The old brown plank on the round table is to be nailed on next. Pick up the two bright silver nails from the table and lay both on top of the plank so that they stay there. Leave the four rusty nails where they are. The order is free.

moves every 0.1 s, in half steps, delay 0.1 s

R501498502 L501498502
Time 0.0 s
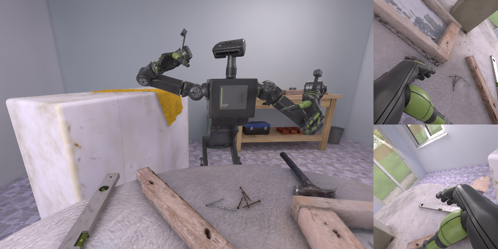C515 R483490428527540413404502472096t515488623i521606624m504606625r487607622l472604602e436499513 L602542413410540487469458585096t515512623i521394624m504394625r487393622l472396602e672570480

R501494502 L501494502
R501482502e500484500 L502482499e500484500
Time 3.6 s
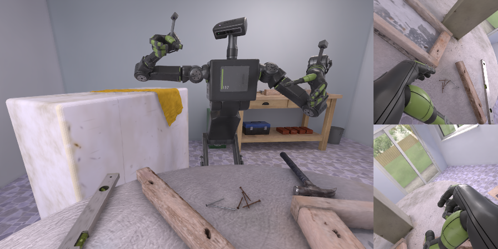C515 R482476414550537422416498446030t517515609i516576608m506544574r490540566l479539560e432494513 L602516413410541487469458585096t515512623i521394624m504394625r487393622l472396602e672543480

R502572440484466509500t501511499
R503578444482468510500t501509500i500495500
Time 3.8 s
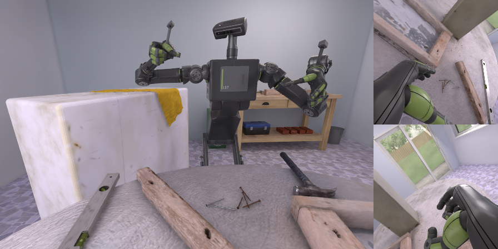C515 R482483407559535427424492436021t516521607i517569608m506544574r490540566l479539559e432501514 L602516413410541487469458585096t515512623i521394624m504394625r487393622l472396602e672543480

R499586454481470511500i501496500
R496590466482470513500i500499500
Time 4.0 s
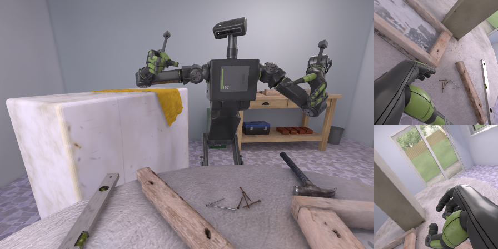C515 R483492401566533432433486427013t517527607i517566608m506544574r490540566l479539559e432503515 L602516413410541487469458585096t515512623i521394624m504394625r487393622l472396602e672543480

R495590479487474516500t500498499i501496499m500500499
R496588488492478520500t500499500i500499500m500500501e500504493
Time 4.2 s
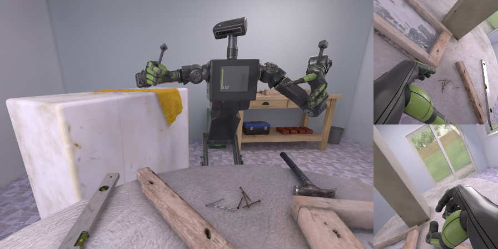C515 R483502397572531438442478422009t517530607i518564608m506544574r490540566l479539559e432504515 L602516413410541487469458585096t515512623i521394624m504394625r487393622l472396602e672543480

R500580493497484524500t500501499i500497499m500500499e501506487
R503574493502488528500t501509497i501492497m500500497r500500498l500500498e502504482
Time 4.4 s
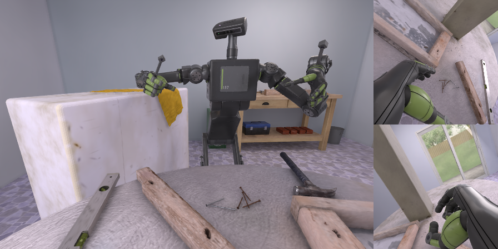C515 R482512396575535443451471418010t517529606i518562607m506544574r490540566l479539559e432504514 L602516413410541487469458585096t515512623i521394624m504394625r487393622l472396602e672543480

R509572491506494530500t500502499i500498499m500500499r499500500l500499500e502508479
R516574489507498531500t501506498i501496498m500500499r500501498l500500498e506528477
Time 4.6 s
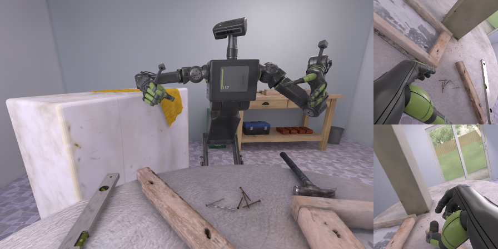C515 R482521395573542447458467415005t517532605i518560606m506544573r490540565l479539559e432505512 L602516413410541487469458585096t515512623i521394624m504394625r487393622l472396602e672543480

R523578481510500532500t500497502i499505502m500500502r500500501l500500501e511550468
R533580470513502530500m500500502e519566455
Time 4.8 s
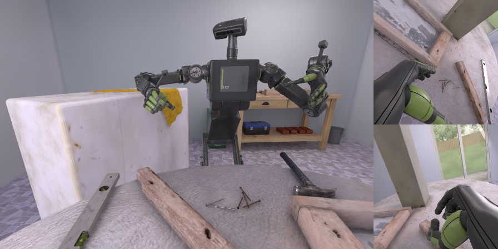C515 R483529393569552449463464414002t518534605i519558606m506543572r490540565l479539559e433507509 L602516413410541487469458585096t515512623i521394624m504394625r487393622l472396602e672543480

R540580460515504528500
R546578453517504527500r500500501
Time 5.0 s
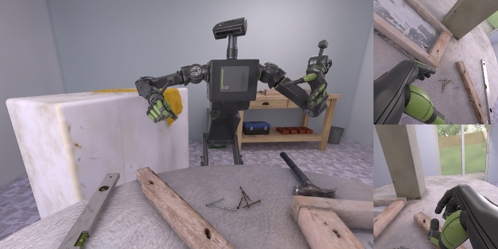C515 R486539390562561451466465413005t518533606i518561607m506543573r490540565l479539559e435515505 L602516413410541487469458585096t515512623i521394624m504394625r487393622l472396602e672543480

R548574450520504528500
R551572447521502527500
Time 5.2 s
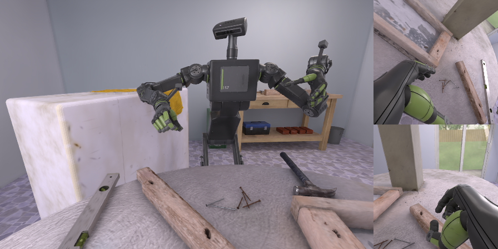C515 R491548385555570455469467411007t518531606i518562607m506543574r490540566l479539559e439523497 L602516413410541487469458585096t515512623i521394624m504394625r487393622l472396602e672543480

R552570449524502527500
R553566450524502527500
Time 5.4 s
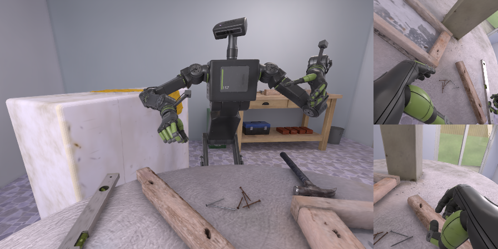C515 R496557379547579461472471409007t518531606i518562607m506543574r490540566l479539560e445529489 L602516413410541487469458585096t515512623i521394624m504394625r487393622l472396602e672543480

R553564450524502527500e570518412
R553560453525504529500
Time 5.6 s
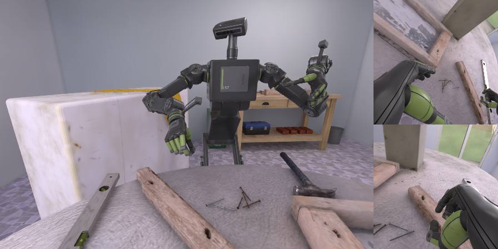C515 R501565374538587468474477406007t518531606i518562607m506543574r490540566l479539560e452533479 L602516413410541487469458585096t515512623i521394624m504394625r487393622l472396602e672543480

R552556456525504529500
R553556460524504527500
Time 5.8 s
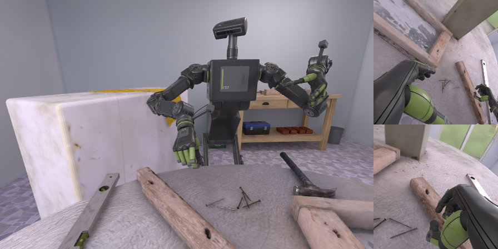C515 R507572369528593477475484405007t518531606i518562607m506543574r490540566l479539560e460534470 L602516413410541487469458585096t515512623i521394624m504394625r487393622l472396602e672543480

R550552467524504527500
R546544475521504527500
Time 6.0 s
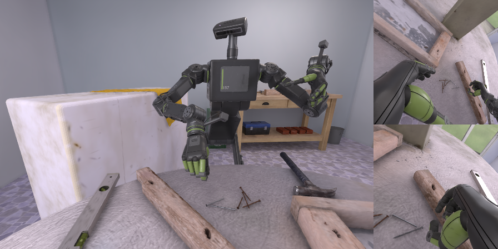C515 R512579364519597485475490404007t518531606i518562607m506543574r490540566l479539560e470534462 L602516413410541487469458585096t515512623i521394624m504394625r487393622l472396602e672543480

R539534482518502522500
R528524490511502516500
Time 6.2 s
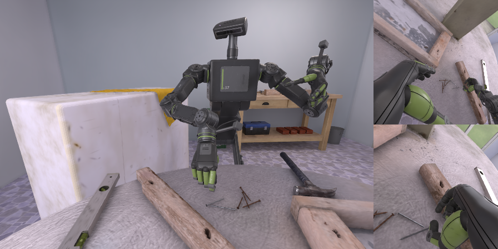C515 R517584361508599494475496403007t518531606i518562607m506543574r490540566l479539560e480533455 L602516413410540487469458585096t515512623i521394624m504394625r487393622l472396602e672543480

R517512496507502510500
hold
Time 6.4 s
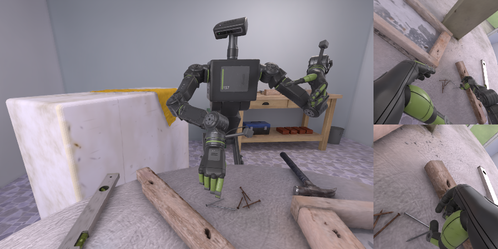C515 R520587360502600499474499403007t518531606i518562607m506543574r490540566l479539560e486533451 L603516413410540487469458585096t515512623i521394624m504394625r487393622l472396602e672543480

hold
hold
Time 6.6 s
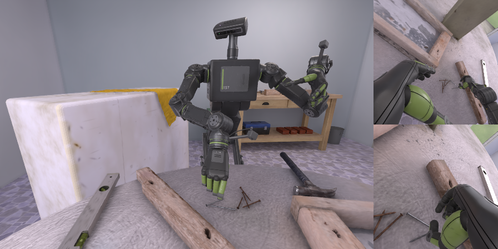C515 R521588360500600501474501403007t518531606i518562607m506543574r490540566l479539560e489532450 L603516413409540487469458585096t515512623i521394624m504394625r487393622l472396602e672543480

hold
hold
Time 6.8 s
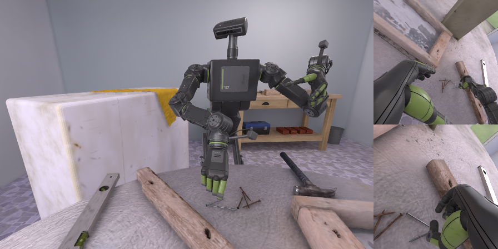C515 R521588360500600500474500403007t518531606i518562607m506543574r490540566l479539560e488532450 L603516413410540487469458585096t515512623i521394624m504394625r487393622l472396602e672543480

R500496503
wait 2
R504504502e504492495
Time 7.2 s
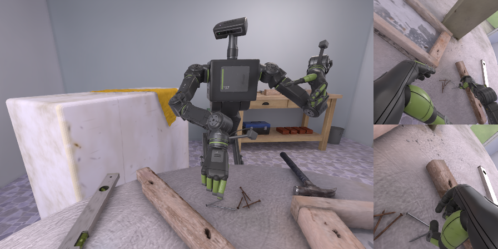C515 R521588360500600500474500403007t518531606i518562607m506543574r490540566l479539560e488532450 L603516413410540487469458585096t515512623i521394624m504394625r487393622l472396602e672543480

R510514500e510492493
R516526499e520496491
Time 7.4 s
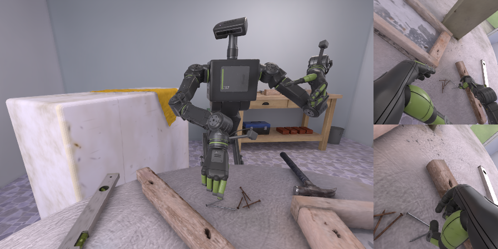C515 R521589360500600500474500403007t518531606i518562607m506543574r490540566l479539560e488532450 L603516413410540487469458585096t515512623i521394624m504394625r487393622l472396602e672543480

R519538499e529502492
R514540500e529504492
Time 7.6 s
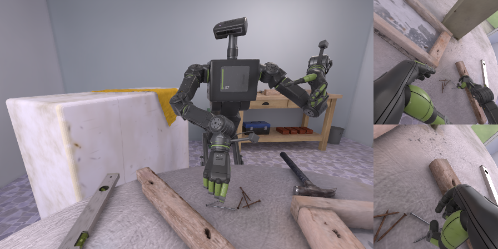C515 R523591360500600500474500403007t518531606i518562607m506543574r490540566l479539560e490531449 L603516413410540487469458585096t515512623i521394624m504394625r487393622l472396602e672543480

R507538500e524502496
R501528502e518502497
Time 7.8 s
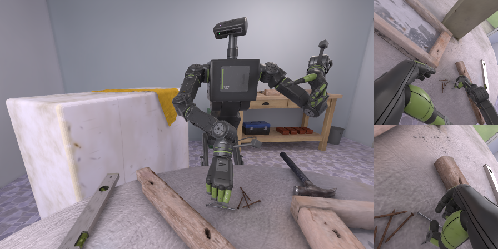C515 R525596359500600500474501403007t518531606i518562607m506543574r490540566l479539560e493531449 L603516413410540487469458585096t515512623i521394624m504394625r487393622l472396602e672543480

R500518503
R500512503
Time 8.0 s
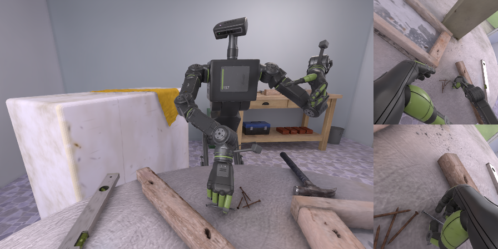C515 R525600359500600500474500403007t518531606i518562607m506543574r490540566l479539560e495532448 L603516413409540487469458585096t515512623i521394624m504394625r487393622l472396602e672543480

R500508503
hold
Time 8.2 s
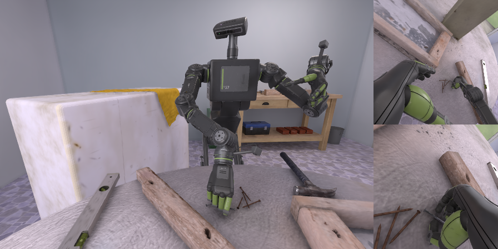C515 R525601359500600500474500403007t518531606i518562607m506543574r490540566l479539560e496532448 L603516413410540487469458585096t515512623i521394624m504394625r487393622l472396602e672543480

hold
Rt500505500i501496501
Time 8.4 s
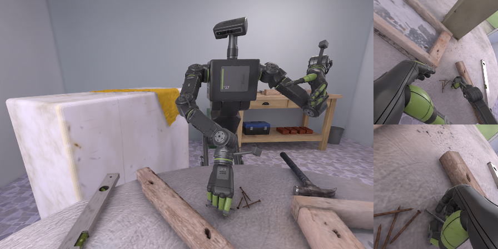C515 R525602359500600500474500403007t518531606i518562607m506543574r490540566l479539560e496532449 L603516413410540487469458585096t515512623i521394624m504394625r487393622l472396602e672543480

hold
Ri501496500
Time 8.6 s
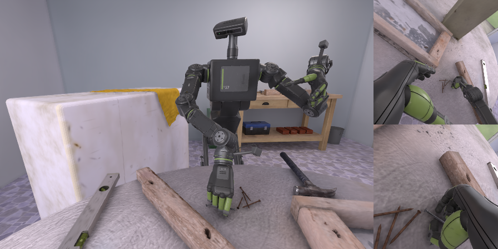C515 R525601359500600500474500403004t518534606i518561608m506543574r490540566l479539560e496532449 L603516413410540487469458585096t515512623i521394624m504394625r487393622l472396602e672543480

Ri500495500
Rt500501500i500495500
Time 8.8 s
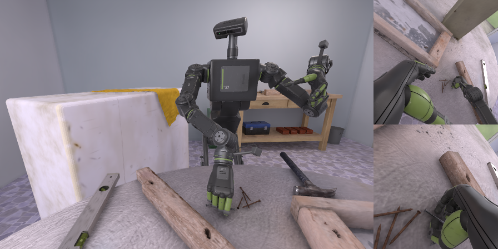C515 R525602359500600500474500403000t518536606i519559608m506543574r490540566l479539560e496532448 L603516413410540487469458585096t515512623i521394624m504394625r487393622l472396602e672543480

Rt500501500
Rt500497500i501496500
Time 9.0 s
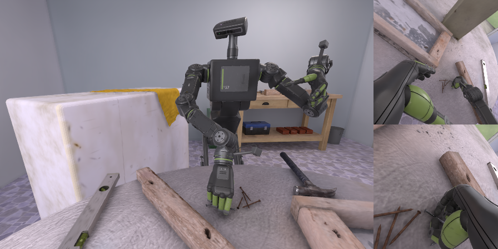C515 R525602359500600500474500403000t518537606i519556607m506543574r490540566l479539560e496532448 L603516413410540487469458585096t515512623i521394624m504394625r487393622l472396602e672543480

Rt500498500i500498500
Rt500501499i500498499m500500499r500500499l500500499
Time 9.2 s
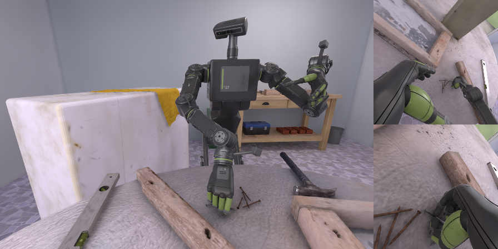C515 R525602359500600500474500403000t518535606i519554607m506543574r490540566l479539560e496532448 L603516413410540487469458585096t515512623i521394624m504394625r487393622l472396602e672543480

Rt500505498i500498499m500500497r500500497l500500497
Rl501500497
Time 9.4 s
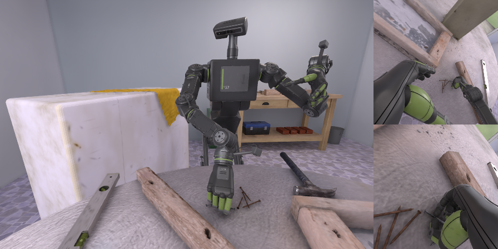C515 R526602359500600500474500403000t518536606i519553607m506543573r490540566l479539559e496532448 L603516413410540487469458585096t515512623i521394624m504394625r487393622l472396602e672543480

R498492504i500498500m500500497r500500497
R498484504m500500497r500500497l501501498
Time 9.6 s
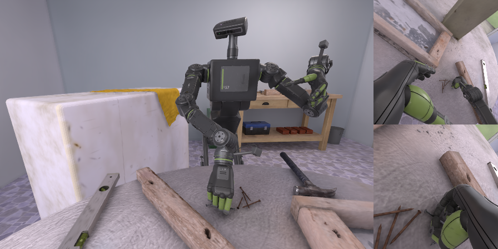C515 R526602359500600500474500403000t518538605i519553607m506543571r490540563l479539557e496532449 L603516413409540487469458585096t515512623i521394624m504394625r487393622l472396602e672543480

R498476501i500497499m500500497l500500498
R498470501t500503500m500500497r500500497l500500498
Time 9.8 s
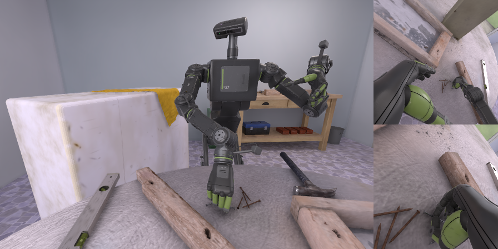C515 R525600359500600500474500403000t518538605i519552607m506544569r490540562l479540556e495532449 L603516413410540487469458585096t515512623i521394624m504394625r487393622l472396602e672543480

R498464501m500500497l500500498
R498458501i501497498m500500497r500501498l500501498
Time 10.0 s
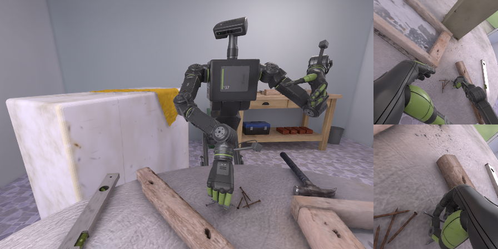C515 R525597359500600500474500403000t518539606i519552607m507544568r490540560l479540554e494531448 L603516413409540487469458585096t515512623i521394624m504394625r487393622l472396602e672543480

R492456503i501496498m500501498
R486458505m500501498r500501499l500501499
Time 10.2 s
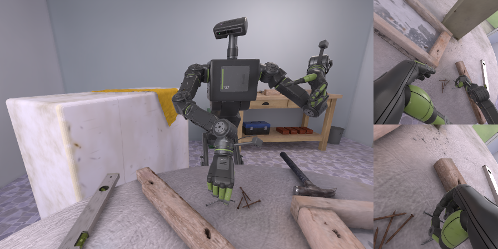C515 R525592359500600500474500403000t518539606i519552608m507544566r490540559l479540553e492529448 L603516413409540487469458585096t515512623i521394624m504394625r487393622l472396602e672543480

R488474504
R495490503t500503498r499501499
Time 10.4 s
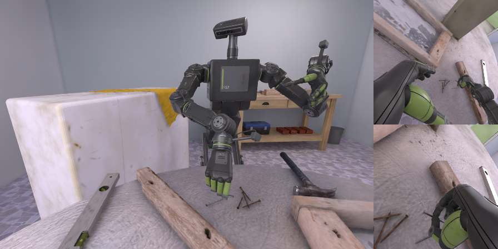C515 R523588359500600500474500403000t518539606i519552608m507545565r490541558l478541553e489528448 L603516413409540487469458585096t515512623i521394624m504394625r487393622l472396602e672543480

hold
hold
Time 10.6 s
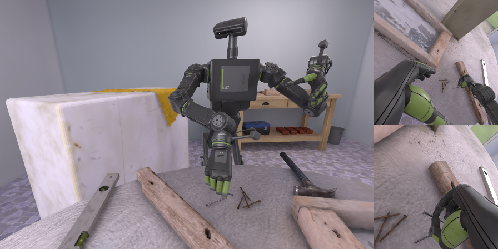C515 R523588360500600500474500403000t518539606i519552608m507545564r490541558l478541553e488527448 L603516413410540487469458585096t515512623i521394624m504394625r487393622l472396602e672543480

R486492505500504500500
R471486508500510500500
